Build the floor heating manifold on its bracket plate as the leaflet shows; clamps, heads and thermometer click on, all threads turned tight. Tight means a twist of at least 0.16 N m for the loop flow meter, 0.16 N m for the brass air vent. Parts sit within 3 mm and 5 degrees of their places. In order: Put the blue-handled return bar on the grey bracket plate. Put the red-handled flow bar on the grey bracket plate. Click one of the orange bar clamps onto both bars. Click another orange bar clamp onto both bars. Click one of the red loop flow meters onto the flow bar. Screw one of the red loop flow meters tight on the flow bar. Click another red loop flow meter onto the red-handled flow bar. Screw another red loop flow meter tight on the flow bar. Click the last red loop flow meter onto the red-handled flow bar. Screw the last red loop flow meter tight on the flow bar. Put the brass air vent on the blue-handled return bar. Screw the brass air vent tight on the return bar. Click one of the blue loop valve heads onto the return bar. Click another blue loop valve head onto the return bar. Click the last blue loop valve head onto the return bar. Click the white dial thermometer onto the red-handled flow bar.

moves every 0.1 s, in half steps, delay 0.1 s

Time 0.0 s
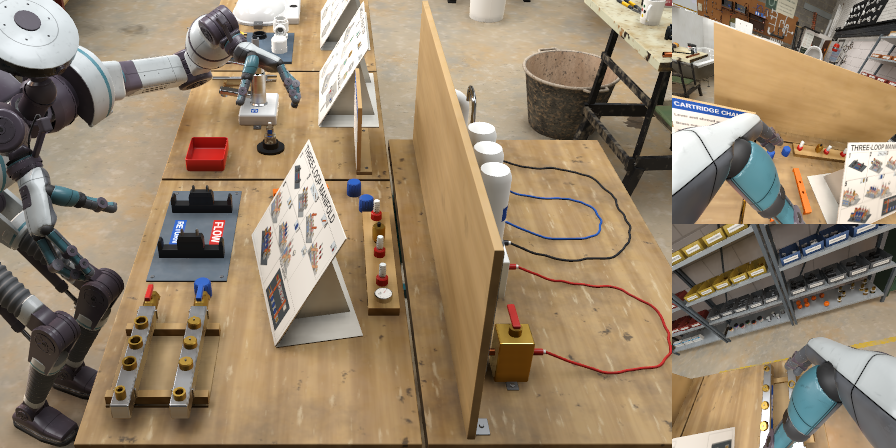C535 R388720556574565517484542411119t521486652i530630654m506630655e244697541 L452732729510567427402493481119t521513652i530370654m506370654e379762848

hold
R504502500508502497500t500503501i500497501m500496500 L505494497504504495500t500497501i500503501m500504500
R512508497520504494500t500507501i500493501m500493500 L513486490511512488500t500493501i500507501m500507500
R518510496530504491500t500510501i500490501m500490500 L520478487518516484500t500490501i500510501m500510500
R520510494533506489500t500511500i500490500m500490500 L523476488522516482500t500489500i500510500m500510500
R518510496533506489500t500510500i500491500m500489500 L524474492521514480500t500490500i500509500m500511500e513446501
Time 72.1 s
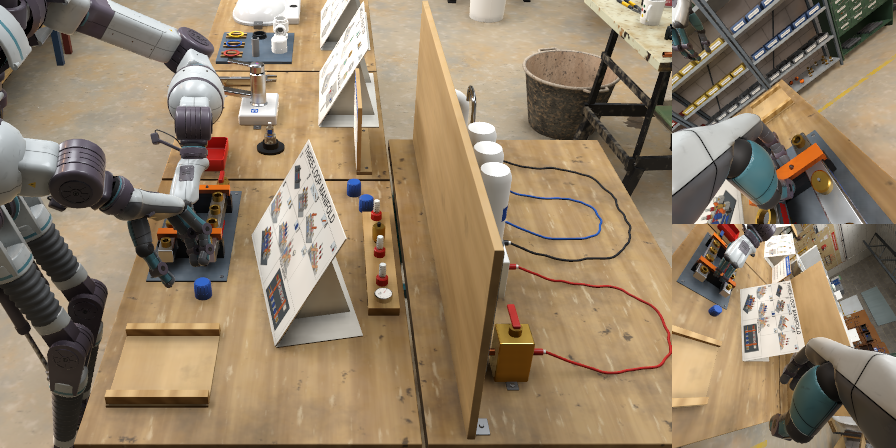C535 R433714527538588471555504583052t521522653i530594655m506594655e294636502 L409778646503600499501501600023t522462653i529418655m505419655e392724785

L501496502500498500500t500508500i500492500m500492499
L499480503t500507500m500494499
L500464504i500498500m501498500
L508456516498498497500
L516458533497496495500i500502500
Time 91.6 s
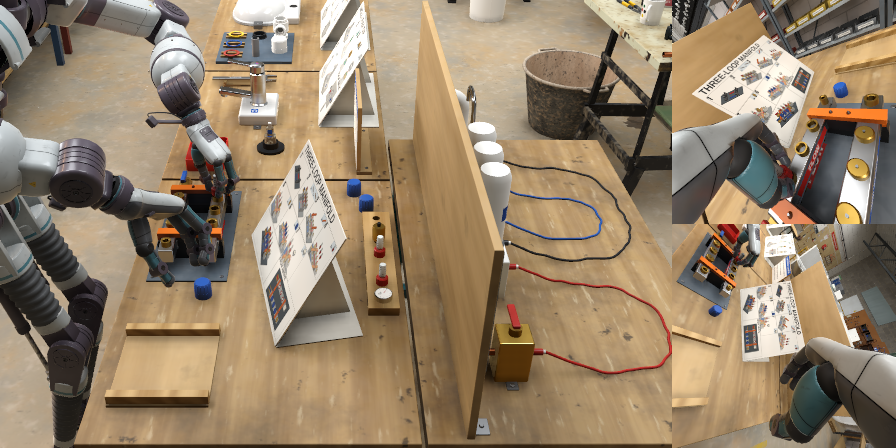C535 R433714527538588471555504583052t521522653i530594655m506594655e294636502 L420773686501600502425500566019t522460653i530421655m506421654e370713813

L500500504498574504500
L500500504497568502500e532436506
L502498503498568501500
L502498503499568503500
L502500503499568503500
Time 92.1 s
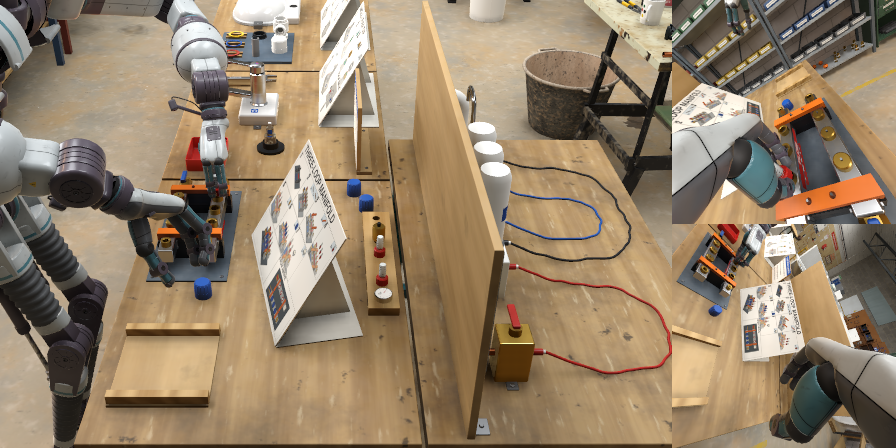C535 R433714527538588471555504583052t521522653i530594655m506594655e294636502 L420773686501600501482500598019t522461653i530422654m505421655e377696817

L504500502501570502500
L504500502501576502500
L504500502501582502500
L504500502501592502500
L506500501504600502500e573502421
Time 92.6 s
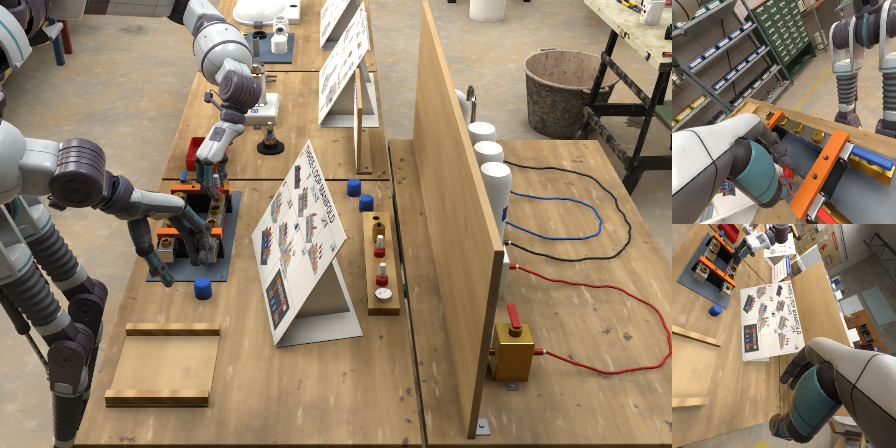C535 R433714527538588471555504583052t521522653i530594655m506594655e294636502 L421773687501600499550500587019t522461653i530422654m505421655e389693808

L504500500504604502500
L505500497503606501500e578490406
L503500498504606500500
L502500496504606500500e567484404
L504500495504608500500
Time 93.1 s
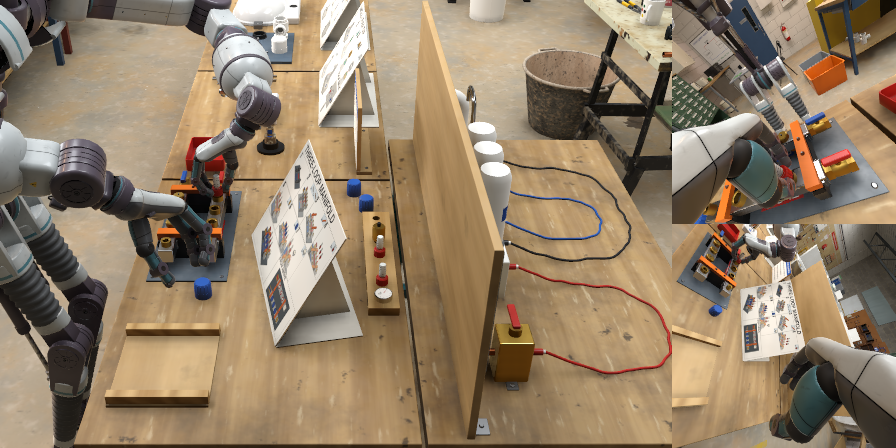C535 R434714527538588471555504583052t521522653i530594655m506594655e294636502 L422774687501600498600499509019t523461653i530422654m505422655e407693787

L501500494504604500500e550478414
L501500494504570500500
L501500497504530500500t498490497i499506498
hold
hold
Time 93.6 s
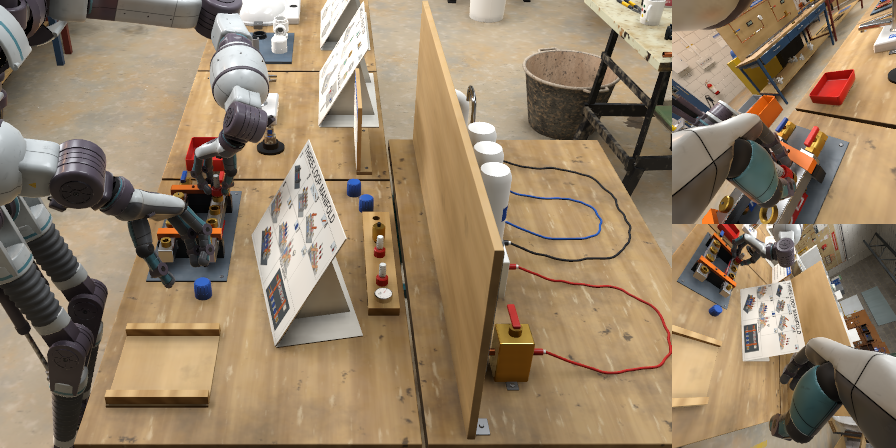C535 R433714527538588471555504583052t521522653i530594655m506594655e294636502 L422774687500600500587500450018t523461653i530422654m505422655e417689772

L499500498500498500500t498491497i499505498
L499500498500496500500t499496499i500502499m500502499
L499498498500494500500t501500500i501500500m500499500
Lt500501500i500499500
L500500500500496500500t500501500m500499500
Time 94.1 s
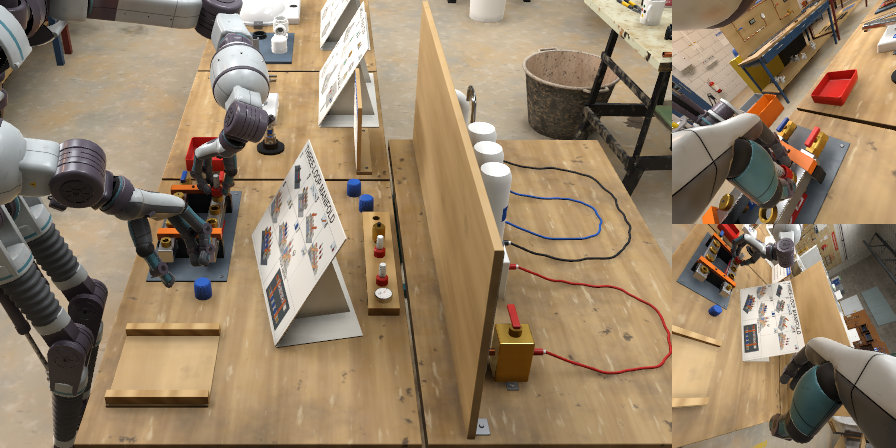C535 R433714527538588471555504583052t521522653i530594655m506594655e294636502 L422773687500600500588500453021t523462653i531421654m505421655e417689772

L500500500500488500500t500501500i499499500m500499500
L498500501500454500500t500502500i500498500m500498500
L497498502500418500500t499507500i500494500m500494500e466514559
L496498505498400501500t499508500i500492500
L496498505497396499500t499505500i500495500e444514587
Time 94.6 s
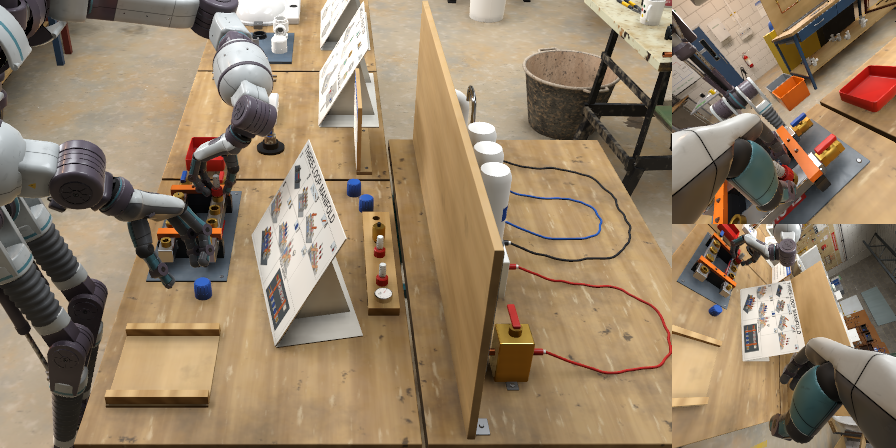C535 R433715526538588471555503583052t521522653i530594655m506594655e294636502 L422773687501600501600500493030t523467653i530416654m505416655e413691778

L495500503497396499500t499502500i500499500m501499500
L497498502497396499500e430508591
L497498499496396500500
L497500499496396500500e424496585
L496502500494404499500
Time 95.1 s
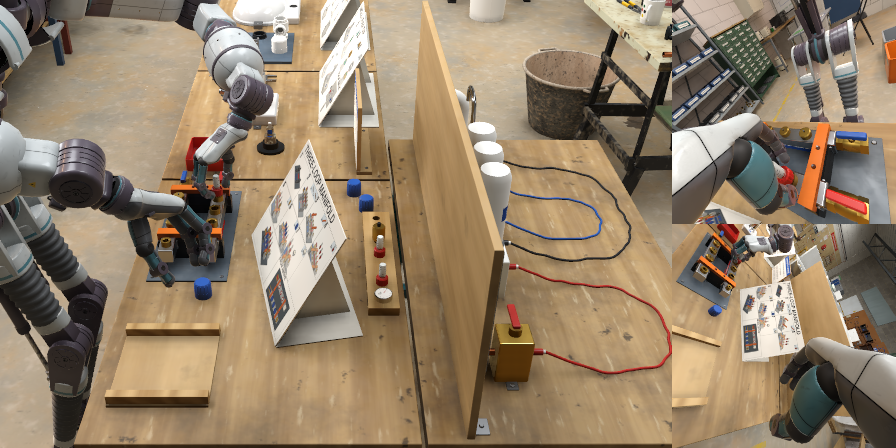C535 R433714527538588471555503583052t521522653i530594655m506594655e294636502 L421773687500600502563499577036t522471653i530413654m506414655e397694800

L497498499496412498500
L496500498496420498500
L498498497496426498500e442522539
L496500498496430498500
L497500499496430498500
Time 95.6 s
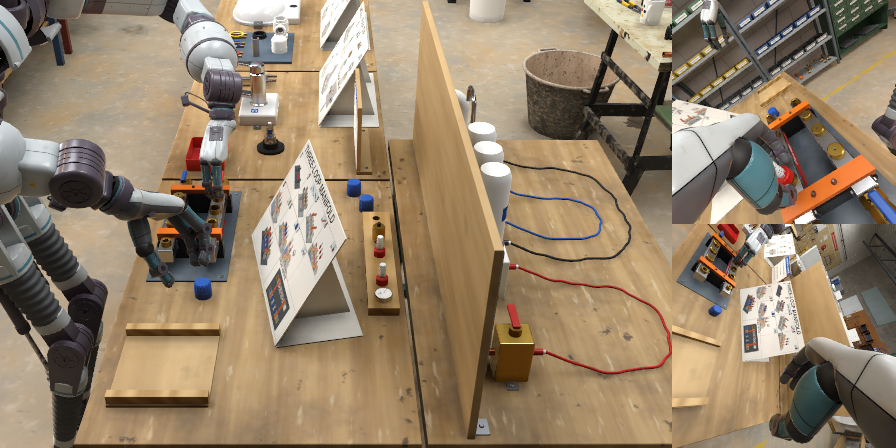C535 R433714527538588471555503583052t521522653i530594655m506594655e294636502 L420773686499600501492499600036t522471653i530413654m506414655e382694814

L499500498499432498500
L498500497499432498500
L500500496498428497500
L501500497500420496500
L501500497501412497500
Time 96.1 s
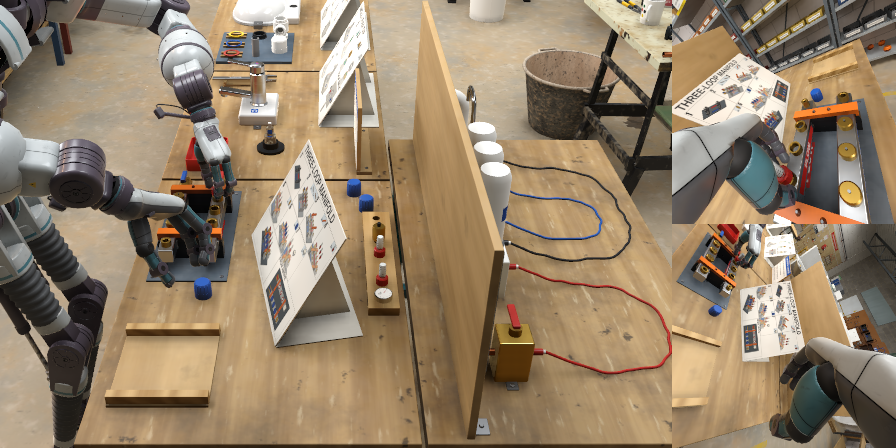C535 R433714527538588471555503583052t521522653i530594655m506594655e294636502 L420773686499600500433499574036t522471653i530413654m506414655e371705816

L502500496501406497500
L502502496502400496500e512600422
L502502496503396498500e528594402
L504500495503404498500e536580400
L502498496503442498500
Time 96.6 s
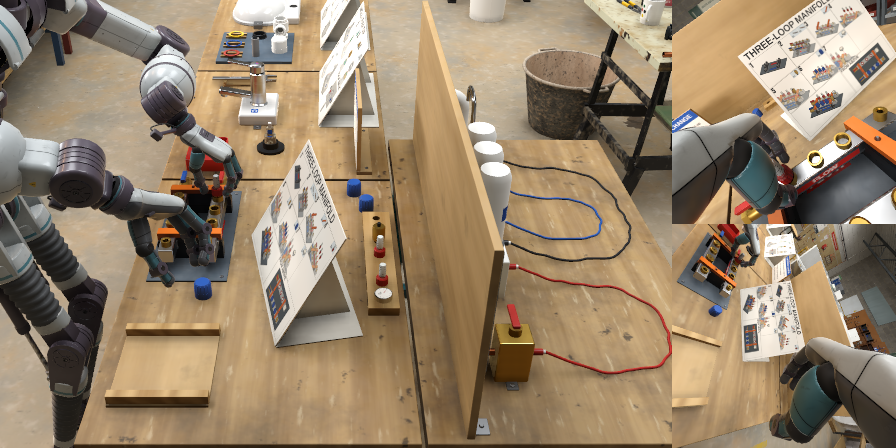C535 R433714527538588471555504583052t521522653i530594655m506594655e294636502 L421773685499600498400499495036t522471653i530413654m506414655e371729801

L499500498505480497500
hold
L498500501502500499500
Lt500497500i500501500m500503499
Lt500494500i500504500m500506499
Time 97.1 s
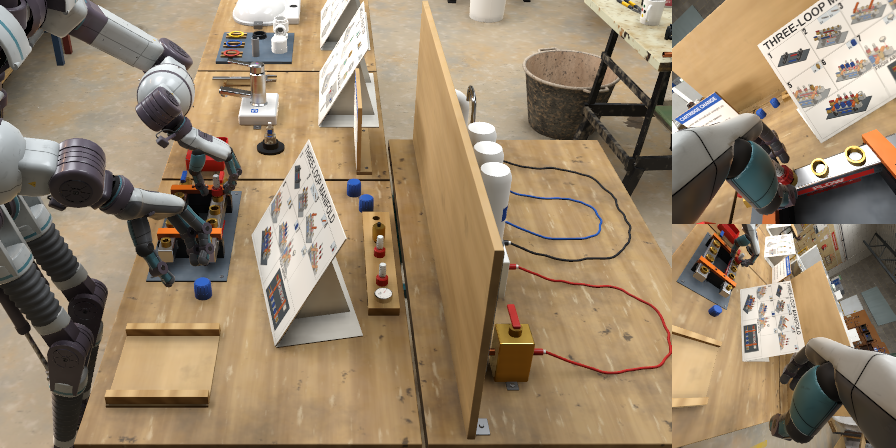C535 R433714527538588471555504583052t521522653i530594655m506594655e294636502 L421773685501600499403500478036t522470653i530413654m506414655e374735792

hold
Lt500495500i500504500m500504500
Lt500496500i500504500m500504500
Lt499496500i500504500m500504500
Lt499496500i500504500m500499500
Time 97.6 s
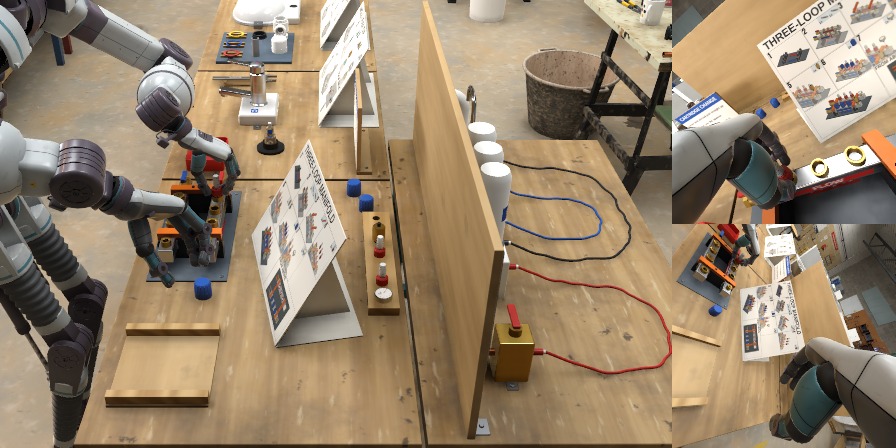C535 R433714527538588471555504583052t521522653i530594655m506594655e294636502 L421773685501600500402500478023t522463653i530419654m506421654e374735792

Lt500499500i499500500m500501500
Lt500495498i500502499m500502499
Lt501492498i500504499m500504499
L500502500500510500500i500505499
L500500500500548500500m500504499e494454551
L498500501501584502500
L498500504500602500500t500492498i500504499m500504499e479400598
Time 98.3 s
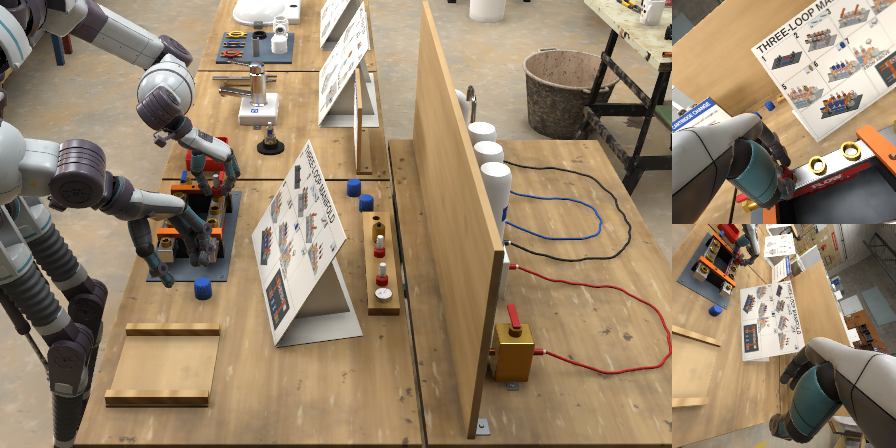C535 R433714527538588471555503583052t521522653i530594655m506594655e294636502 L421773685500600500400500492019t522461653i530421654m506421654e374731797

L496500505498604501500t500491497i500505498
L498500504497596502500t500490497i500506498m501505498
L499500503497588502500e502412548
L499500503497580502500
L499498503497574502500
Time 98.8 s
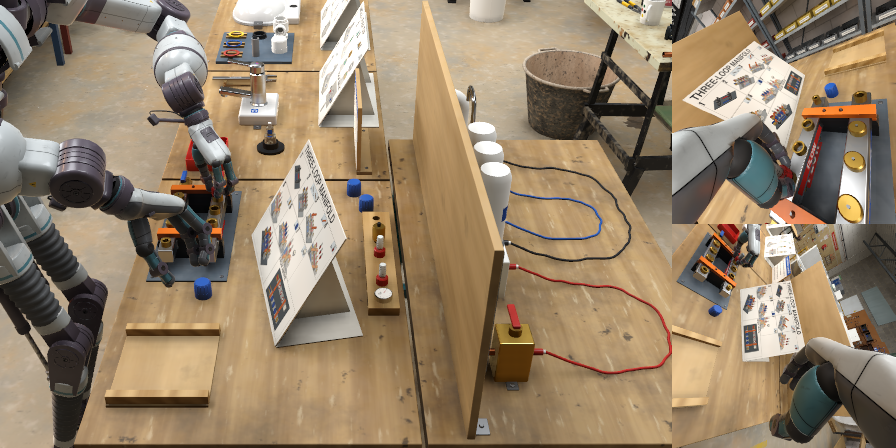C535 R433714527538588471555504583052t521522653i530594655m506594655e294636502 L420774686501600502431499573018t522460653i530422654m506421654e372707815

L499498503498570504500
L501498502498568504500
L501498502499566503500
L501498502499566503500
L501498502501570502500
